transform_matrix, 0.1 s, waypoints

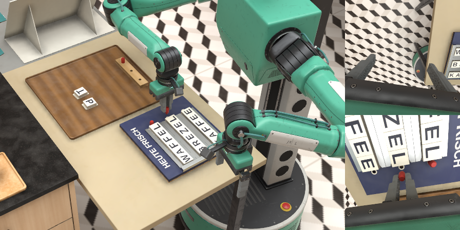R 420 40 62, 0 1 -100, 98 20 0, 13. L 453 530 252, -1 0 -100, 0 -100 0, 110. Base. Camera 1032 1350 1421, -32 -65 -69, -91 40 4
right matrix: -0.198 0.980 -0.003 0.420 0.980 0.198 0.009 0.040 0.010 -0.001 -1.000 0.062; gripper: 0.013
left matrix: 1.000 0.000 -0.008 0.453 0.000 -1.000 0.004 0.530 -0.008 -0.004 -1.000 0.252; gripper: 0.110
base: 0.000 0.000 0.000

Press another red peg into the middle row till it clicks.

right matrix: -0.198 0.980 -0.005 0.419 0.980 0.198 0.003 0.046 0.004 -0.004 -1.000 0.052; gripper: 0.000
left matrix: 1.000 0.000 -0.001 0.453 0.000 -1.000 -0.001 0.530 -0.001 0.001 -1.000 0.252
